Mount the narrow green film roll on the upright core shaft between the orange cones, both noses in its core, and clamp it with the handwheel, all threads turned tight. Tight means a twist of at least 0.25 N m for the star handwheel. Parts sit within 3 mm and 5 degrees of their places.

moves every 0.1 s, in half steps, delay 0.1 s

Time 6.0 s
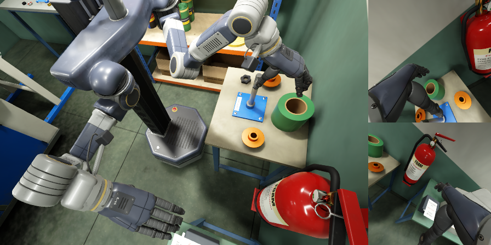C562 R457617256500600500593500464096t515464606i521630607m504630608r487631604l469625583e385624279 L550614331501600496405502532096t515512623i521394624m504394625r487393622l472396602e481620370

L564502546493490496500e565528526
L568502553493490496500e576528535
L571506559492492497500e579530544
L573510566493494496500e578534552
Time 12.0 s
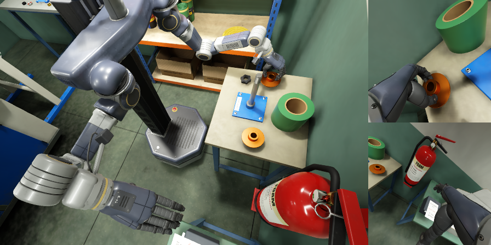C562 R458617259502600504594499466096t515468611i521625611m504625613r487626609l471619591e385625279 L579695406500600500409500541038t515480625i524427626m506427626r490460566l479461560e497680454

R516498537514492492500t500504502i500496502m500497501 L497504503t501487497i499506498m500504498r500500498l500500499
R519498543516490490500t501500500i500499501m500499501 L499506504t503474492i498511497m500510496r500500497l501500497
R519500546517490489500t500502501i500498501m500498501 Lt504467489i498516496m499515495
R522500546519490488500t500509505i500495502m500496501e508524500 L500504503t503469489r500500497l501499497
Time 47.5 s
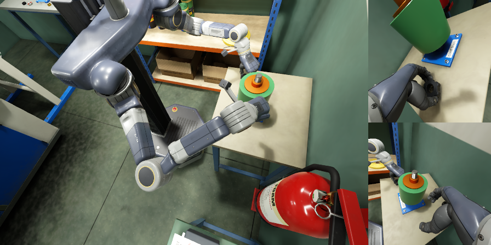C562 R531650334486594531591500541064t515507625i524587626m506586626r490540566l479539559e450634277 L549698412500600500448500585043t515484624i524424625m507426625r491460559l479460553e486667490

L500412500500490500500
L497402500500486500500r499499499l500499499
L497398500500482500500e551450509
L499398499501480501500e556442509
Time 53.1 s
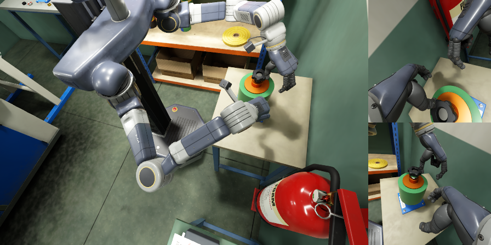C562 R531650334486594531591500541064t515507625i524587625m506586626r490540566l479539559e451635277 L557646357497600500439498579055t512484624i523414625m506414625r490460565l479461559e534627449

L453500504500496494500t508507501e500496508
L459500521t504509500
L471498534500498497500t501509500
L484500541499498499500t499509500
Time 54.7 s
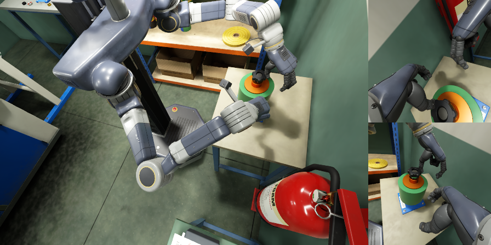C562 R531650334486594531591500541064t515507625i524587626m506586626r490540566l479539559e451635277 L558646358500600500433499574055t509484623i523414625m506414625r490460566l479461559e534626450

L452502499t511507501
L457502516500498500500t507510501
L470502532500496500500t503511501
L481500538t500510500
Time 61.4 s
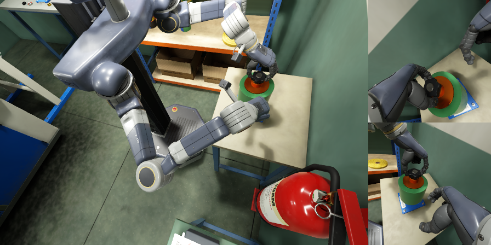C562 R531650334486594531591500541064t515507625i524587626m506586626r490540566l479539559e451635277 L549648371500600500405500532047t514485625i524426626m506421626r490460566l479461559e534625452

Lt502489498i500504499m500506498r500500499l500500499
Lt503476495i499510498m500512497r500500497l500500497
Lt504467491i498515496m499517495l501500497
Lt504469492r500500497
Lt504468491i498517496m499519495r500500497l501499498
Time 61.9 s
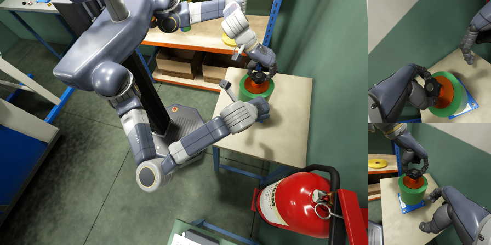C562 R531650334486594531591500541064t515507625i524587625m506586626r490540566l479539559e451635277 L548649371500600500405500532043t514482624i524426625m506421625r490460563l479461557e534625452

Lm500519495l500500498
Lr500500497l500500498
Lr500500497l500500498
hold
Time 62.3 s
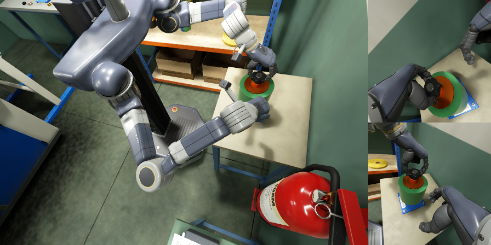C562 R531650334486594531591500541064t515507625i524587626m506586626r490540566l479539559e451635277 L549649371500600500405500532042t514482624i523427625m505422625r491460560l479461554e534625452

L497498500500502500500r500499498l500499498
L497498500500516500500
L497498500499530501500
L496498499499538501500r499499499l500499499
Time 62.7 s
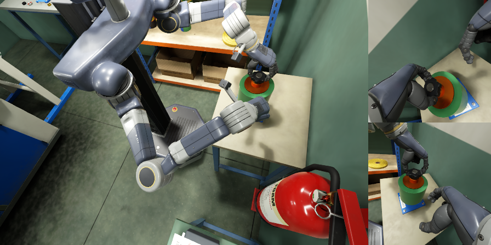C562 R531650334486594531591500541064t515507625i524587626m506586626r490540566l479539559e451635277 L549649371500600500408500539042t516482624i523427625m505423625r491459557l479460552e533627455

L494498497500540500500
L493498496500542500500
L494498497500542500500t498468491m501516495r500499499l500499499e493508524
L493498498499540499500
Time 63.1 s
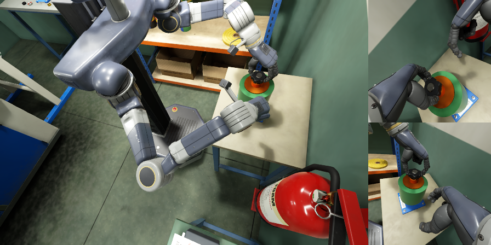C562 R531650334486594531591500541064t515507625i524587625m506586626r490540566l479539559e451635277 L549649371499600501423499563042t518482624i523427625m505424625r490458557l478459551e531629460

L493498498499540499500
L493498498499542501500t497468490r500499500
L493498498499542501500
L493498498500540500500
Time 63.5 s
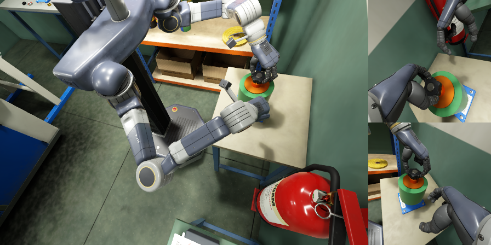C562 R531650334486594531591500541064t515507625i524587626m506586626r490540566l479539559e451635277 L549649371499600500444500583042t518482624i522426625m505423625r490457556l478458551e530632463

L492498497500540500500t494468490
L489498497500532500500
L489498497500524500500t490468491i500518496
L496498499500494500500
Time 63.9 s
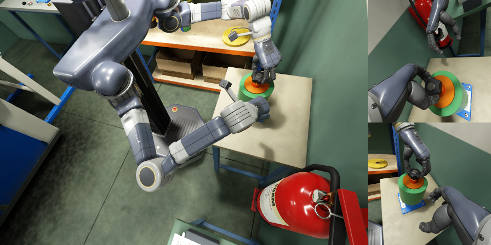C562 R532650334486594531591500541064t515507625i524587625m506586626r490540566l479539559e451635277 L549649371500600501463499593042t520481624i521425625m504424625r490457556l478458551e530634463

hold
Lt492468490i501518496
hold
hold
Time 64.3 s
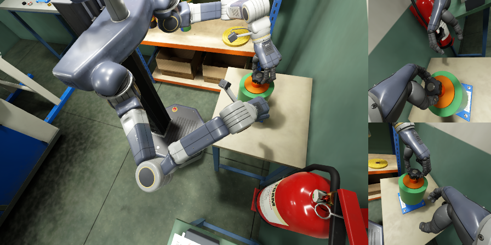C562 R531650334486594531591500541064t515507625i524587626m506586626r490540566l479539559e451635277 L549649371500600501458499591042t517482624i523426625m505424625r490457556l478458551e530633463

L496498501500512500500
L496498501500522500500t492468490i499517496m501515496
L496498499500526500500
L494498500500526500500
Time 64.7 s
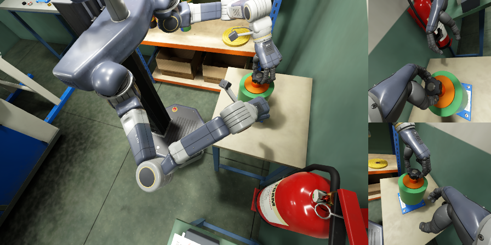C562 R531650334486594531591500541064t515507625i524587626m506586626r490540566l479539559e451635277 L549649371500600501465499594042t518482624i522426625m506424625r490457556l478458551e530634463

L494498500500522500500t489468490i501517496
L497498500500498500500
Lt486468489m501513496
hold
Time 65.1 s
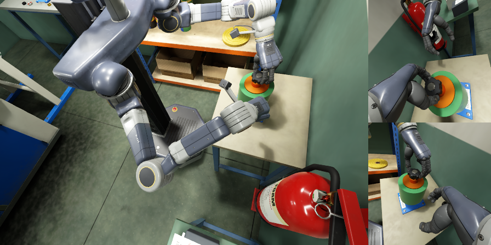C562 R531650334486594531591500541064t515507625i524587626m506586626r490540566l479539559e451635277 L549648371500600501468499595042t518482624i522426625m507424625r490457556l478458551e530634462

hold
L499498501
Lt489472492i501514497m499512497
Lt495488498i500506499m500505499
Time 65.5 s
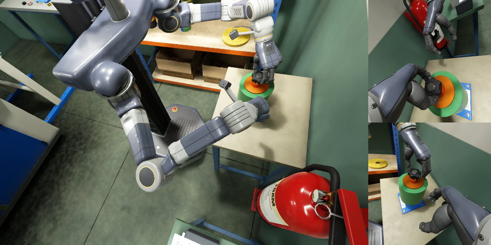C562 R531650334486594531591500541064t515507625i524587626m506586626r490540566l479539559e451635277 L549649371500600501467499595042t517482624i522426625m508424625r490457556l478458551e530634462

L499496501t500501500i500499500m500499500
Lt500502500i500498500m500498500
L499494501t499503500i500497500m500497500
L497480500t499503500i500496500m500497500
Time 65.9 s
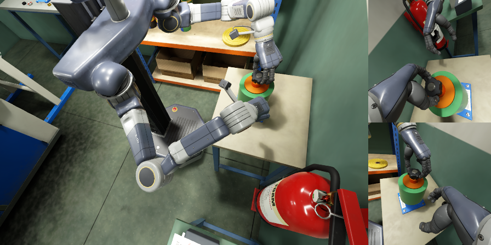C562 R531650334486594531591500541064t515507625i524587626m506586626r490540566l479539559e451635277 L549648371500600501469499595047t518485624i522424625m507422625r490457556l478458551e530634462

L499462501t498510500i500489500m500491500r500502503l500502503
L507444507500500500500t498511500i501489500m499491500r500503504
L518426513500498500500t498507500r500502506l501502506
L531420520500494500500t499502500l501500504e509446494
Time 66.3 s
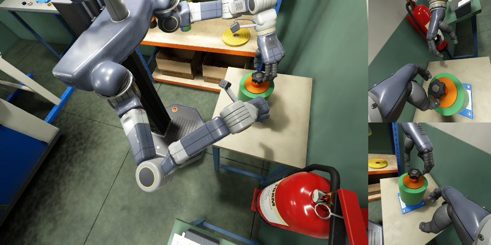C562 R531650334486594531591500541064t515507625i524587626m506586626r490540566l479539559e451635277 L551639372500600501469499595067t516495625i523413625m507413625r490460559l478460553e532627460

L543422528500492500500t499499500l501500502e506444497
L549428530500492500500i501500500r500500502l500500502e503450500
L545434529499494499500r500500502
L534448523499494499500r500500502
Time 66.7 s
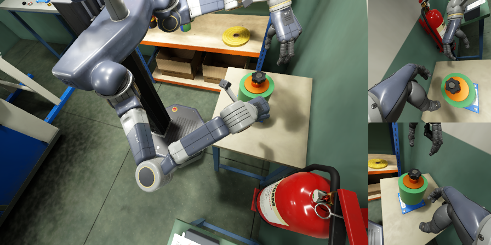C562 R531650334486594531591500541064t515507625i524587626m506586626r490540566l479539559e451635277 L561622377500600500464500593069t515495625i523412625m506412625r490460563l479460557e532616460

L522464514r500500502l500500502
L510480507
L503492503
hold
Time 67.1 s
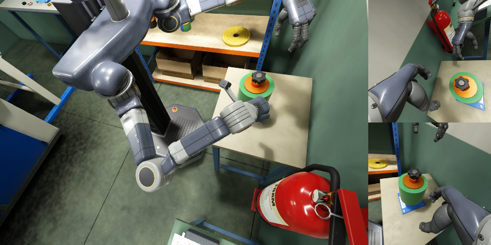C562 R531650334486594531591500541064t515507625i524587626m506586626r490540566l479539559e451635277 L565615380500600500462500592068t515495625i524412625m506412625r490460566l478460559e533612459

hold
hold
hold
hold
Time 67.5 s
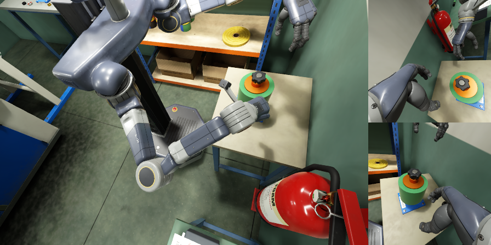C562 R531650334486594531591500541064t515507625i524587626m506586626r490540566l479539559e451635277 L565615380500600500462500592068t515495625i524412625m506412625r490460566l478460560e533612459

hold
hold
hold
hold
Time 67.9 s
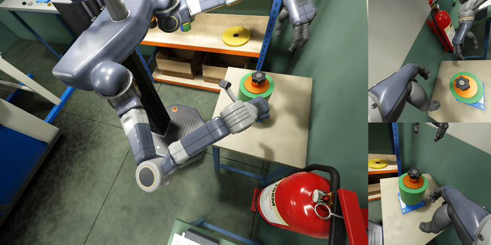C562 R531650334486594531591500541064t515507625i524587625m506586626r490540566l479539559e451635277 L565615380500600500462500592068t515495625i524412625m506412625r490460566l478460560e533612459

done
